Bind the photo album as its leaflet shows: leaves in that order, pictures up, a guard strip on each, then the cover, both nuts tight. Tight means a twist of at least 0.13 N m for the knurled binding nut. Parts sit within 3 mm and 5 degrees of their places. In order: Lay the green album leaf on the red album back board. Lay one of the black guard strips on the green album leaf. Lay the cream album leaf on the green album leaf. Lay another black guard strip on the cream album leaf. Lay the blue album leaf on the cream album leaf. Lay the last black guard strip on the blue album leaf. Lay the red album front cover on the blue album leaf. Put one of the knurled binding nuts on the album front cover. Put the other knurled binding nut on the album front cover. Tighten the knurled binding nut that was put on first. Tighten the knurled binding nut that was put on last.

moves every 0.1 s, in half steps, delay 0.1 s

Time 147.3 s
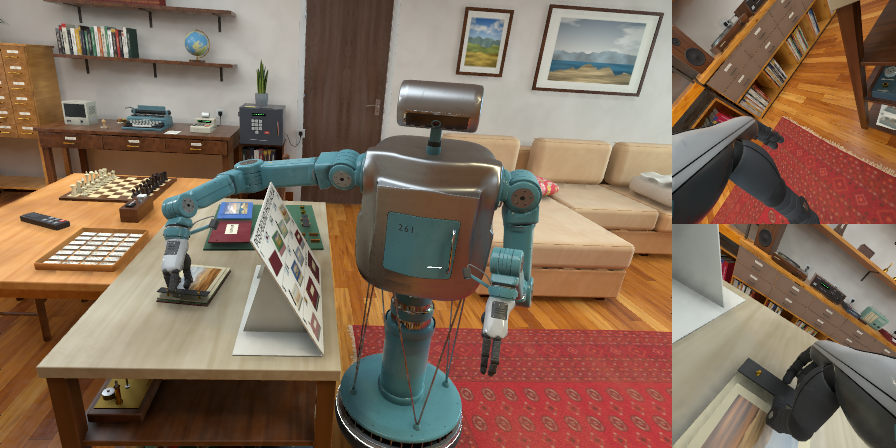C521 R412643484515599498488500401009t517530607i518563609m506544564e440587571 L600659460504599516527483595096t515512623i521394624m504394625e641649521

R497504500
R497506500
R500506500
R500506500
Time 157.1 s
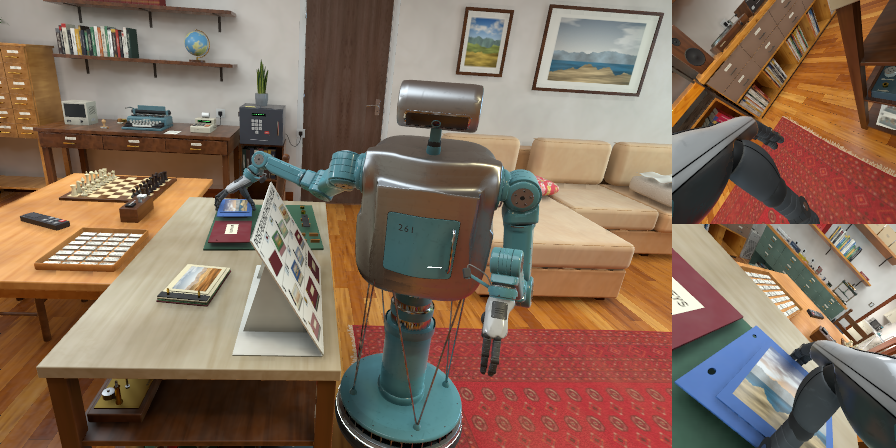C521 R411641646499600500401499485096t515477616i521618616m504616618e497606621 L600659460504599516527483595096t515512623i521394624m504394625e641649521

R500472500
hold
hold
R500498500
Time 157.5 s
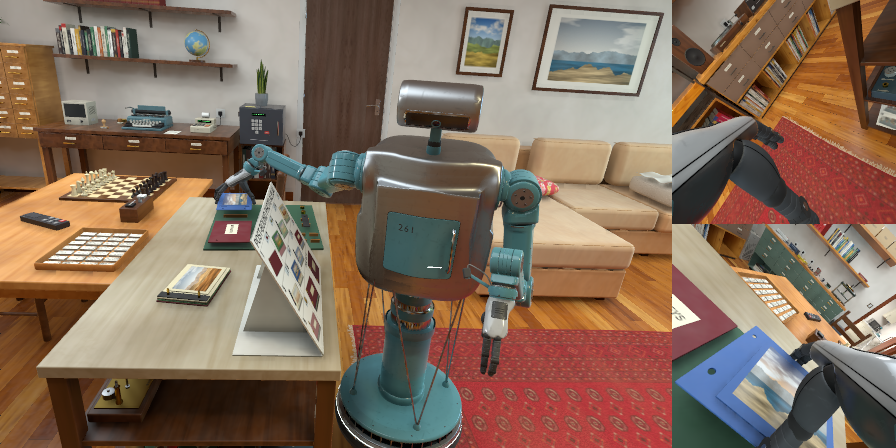C521 R411636645499600500401499485096t515477616i521618616m504616618e497603622 L600659460504599516527483595096t515512623i521394624m504394625e641649521

hold
hold
R499500482i499493503
R500502462500502500500
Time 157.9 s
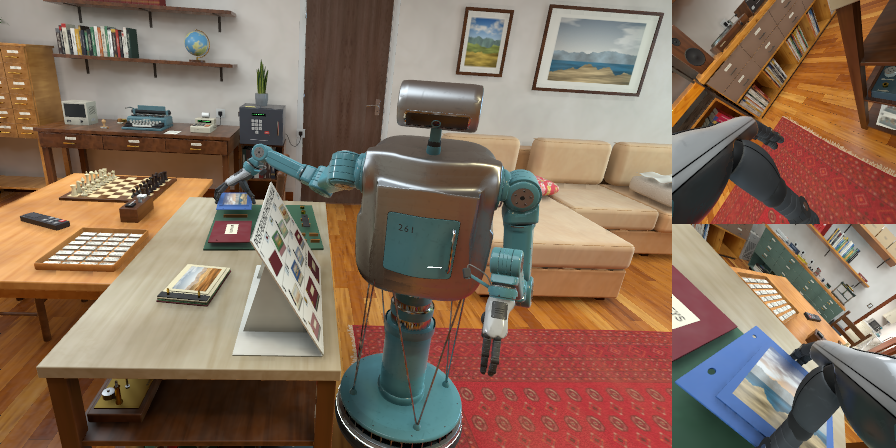C521 R411635644499600500401499485096t515477616i521618616m504616618e498603622 L600659460504599516527483595096t515512623i521394624m504394625e641649521

R502502434500504500500e517532489
R504502412500504500500e523536487
R503502397500504500500
R503502394497506500500
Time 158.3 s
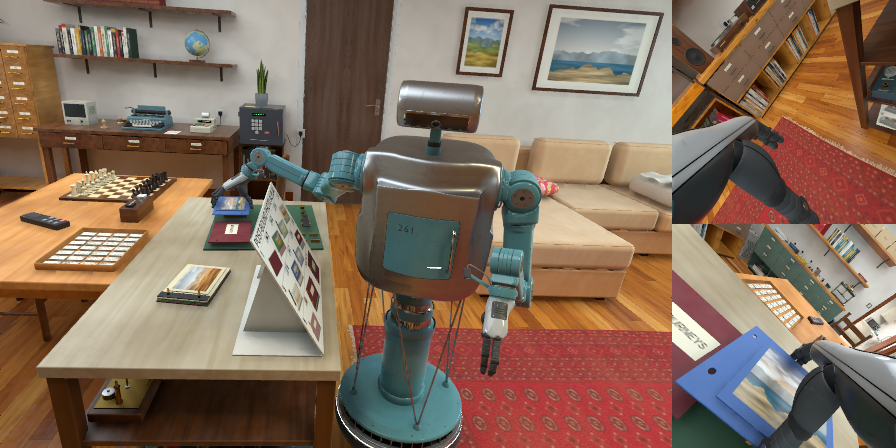C521 R411636630499600501401499488096t515477616i521618616m504616618e501608620 L600659460504599516527483595096t515512623i521394624m504394625e641649521

R504502391497506500500
R504502391500506500500
R501502391500506500500
R501502391
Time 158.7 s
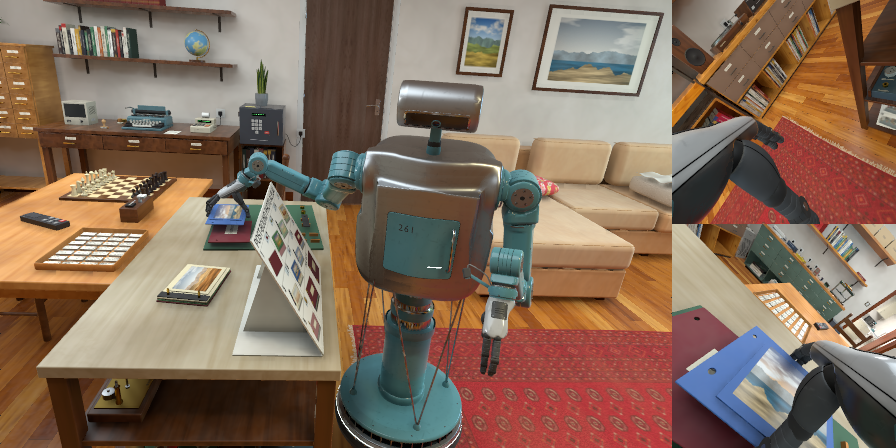C521 R412636607499600501400499492096t515477616i521618616m504616618e503614618 L600659460504599516527483595096t515512623i521394624m504394625e641649521

R504502391499504499500
R504502391499506499500e467526476
R502500393500506500500e459524473
R501500391499506501500e453518472
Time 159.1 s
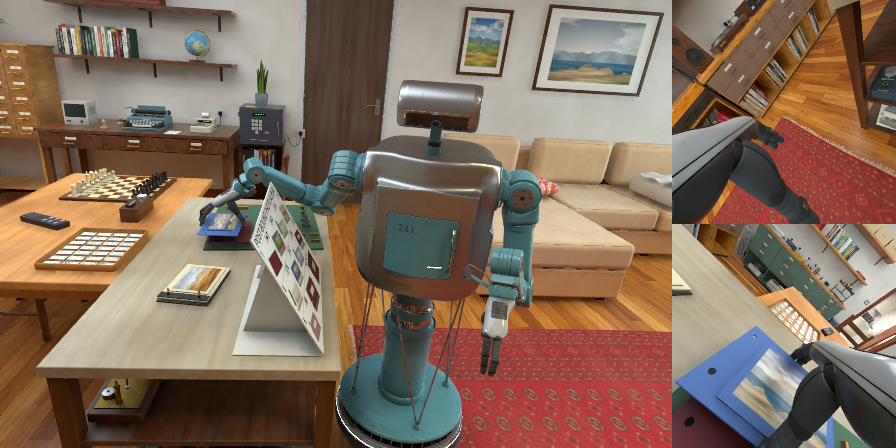C521 R413637581499600500400499497096t515477617i521618616m504616618e496620612 L600659460504599516527483595096t515512623i521394624m504394625e641649521

R504502391
R504502391499504499500
R504502391499506499500
R502502393500506500500
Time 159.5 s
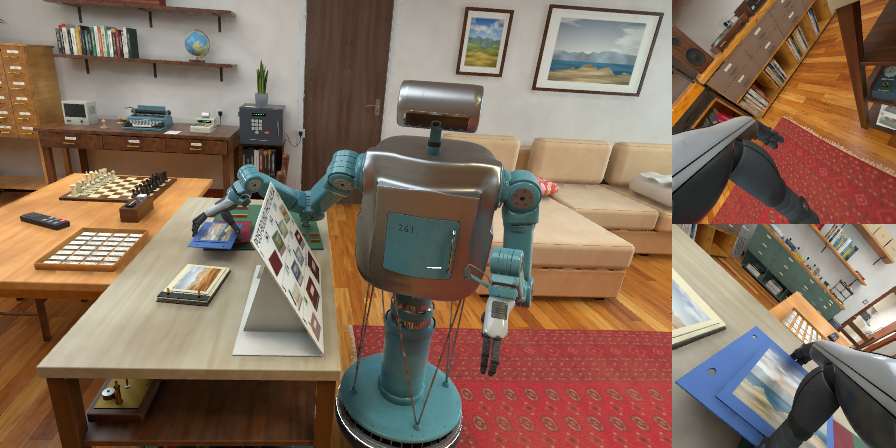C521 R414637561499600500400499500096t515477617i521618616m504616618e488622607 L600659460504599516527483595096t515512623i521394624m504394625e641649521

R502502393500506500500
R504500391
R504500391499504499500e424488440
R502502393499506499500e424482434
